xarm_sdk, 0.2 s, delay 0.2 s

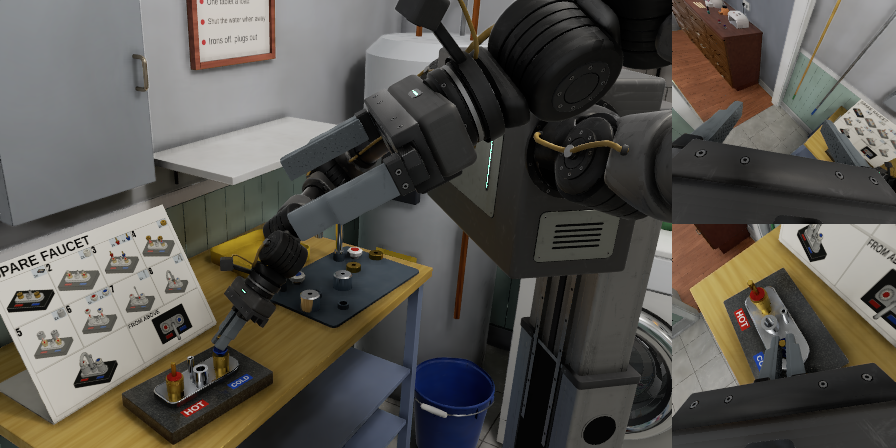R 522 -188 94, 62 23 -75, 35 -94 0, 8. L 447 419 608, 87 -7 -48, -6 -100 4, 110. Base. Camera 509 860 758, -18 -91 -37, -98 19 2
right.set_servo_cartesian([522.1, -187.8, 94.4, 179.8, -41.5, 20.5])
right.set_gripper_position(58)
left.set_servo_cartesian([446.8, 419.0, 607.7, 175.6, -61.1, 0.1])
left.set_gripper_position(850)
base.move(0.0, 0.0, 0.0)

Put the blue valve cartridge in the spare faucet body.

right.set_servo_cartesian([522.1, -187.7, 72.4, 179.8, -40.8, 20.6])
right.set_gripper_position(3)
left.set_servo_cartesian([448.6, 418.7, 607.4, 175.7, -61.0, 0.1])
base.move(0.2, 0.0, 0.0)
